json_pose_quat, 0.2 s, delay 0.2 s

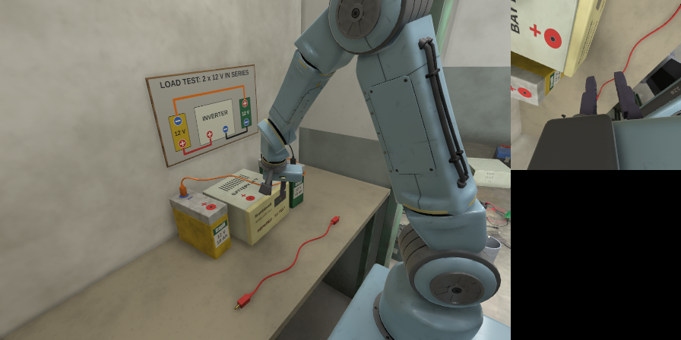R 470 -41 204, 20 -9 -98, -76 -64 -10, 25. Base. Camera 66 428 576, 63 -64 -44, -73 -68 -6
{"arm": {"position": [0.470, -0.041, 0.204], "rotation": [0.002, -0.898, 0.426, -0.109], "gripper": 0.025}, "base": [0.000, 0.000, 0.000]}

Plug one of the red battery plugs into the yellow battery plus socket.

{"arm": {"position": [0.440, 0.009, 0.185], "rotation": [0.039, -0.855, 0.517, -0.002]}}
